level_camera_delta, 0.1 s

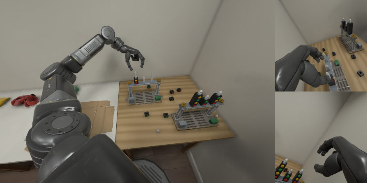R 365 182 145, -3 68 73, 4 -73 69, 31, tips 14 23 124, 24 70 125, 6 70 125, -10 40 66, -22 39 59. L -21 311 503, 20 93 -29, -96 14 -23, 49, tips 15 -14 124, 24 -78 125, 6 -79 125, -10 -41 61, -22 -40 56. Base. Head 40 43. Camera 589, -3 72 69, 100 4 0

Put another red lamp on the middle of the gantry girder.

R500500500500500500501t500500500i500501500m500500500r500500500l501500500 L531465518501480505501t500500500i500500500m500500500r500500502l500500502 B500500500 E499500
